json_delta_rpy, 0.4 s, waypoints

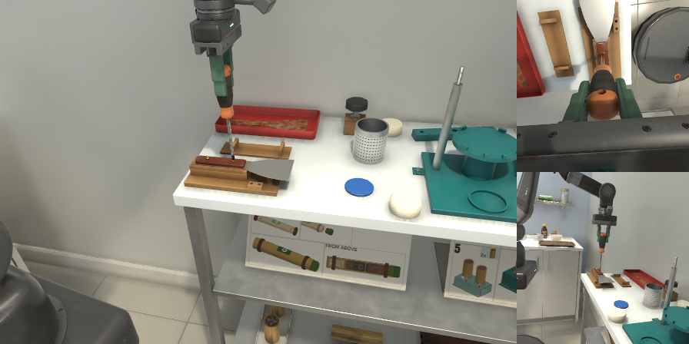R 530 -113 216, 0 0 -100, -99 -14 0, 31. Base. Camera -61 -446 492, 74 34 -58, 39 -92 -5

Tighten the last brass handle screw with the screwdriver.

{"arm": {"position": {"x": 2.1, "y": -0.4, "z": -1.7}, "rotation": {"roll": 0.0, "pitch": 0.0, "yaw": -53.4}, "grip": 0.19}, "base": {"forward": -0.2, "left": 0.0, "turn_left": 0.0}}
